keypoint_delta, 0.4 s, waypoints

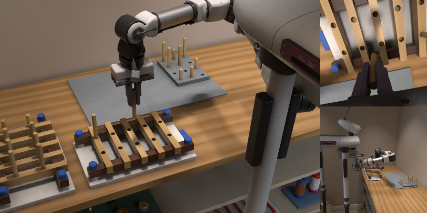R -76 706 1055, 0 100 1, -92 0 -38, 11. Base. Camera 855, 0 57 82, 100 0 0

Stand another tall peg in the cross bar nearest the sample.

R443506412490500495510500503 B500500500
